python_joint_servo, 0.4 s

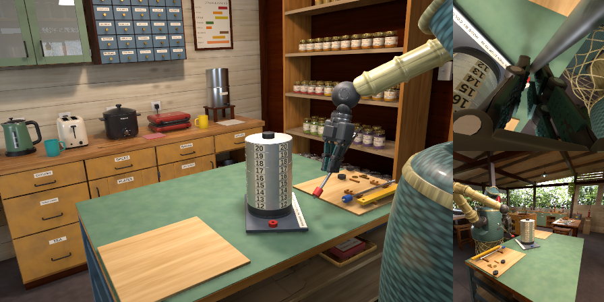R joints 154 36 32 119 -34 -55 119, 598 -148 166, -4 26 -97, -98 -18 0, 9. Torso joints 537. Camera -212 561 529, 88 -38 -27, -41 -91 -6
arm.servo_j([2.690, 0.627, 0.550, 2.084, -0.602, -0.966, 2.084])
arm.gripper.move(0.009)
torso.move(0.537)

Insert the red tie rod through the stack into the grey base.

arm.servo_j([2.742, 0.318, 0.620, 2.078, -0.617, -0.996, 2.256])
arm.gripper.move(0.000)
torso.move(0.538)
